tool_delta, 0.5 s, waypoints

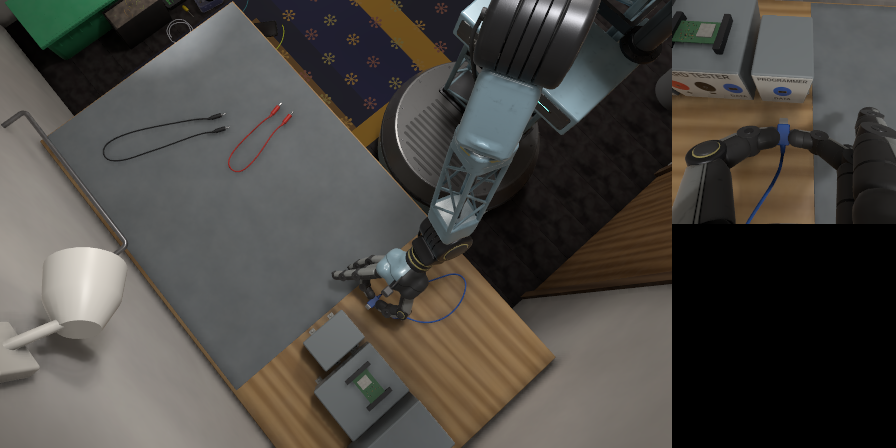R 93 1147 41, -47 76 -45, -67 3 74, 9, tips 0 -17 159, 30 104 173, 0 15 160, -30 95 176. Camera 1207, 0 98 20, 100 0 0

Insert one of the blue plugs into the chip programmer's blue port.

R515497521499499500491t500524481i500504497m500465474r500500500
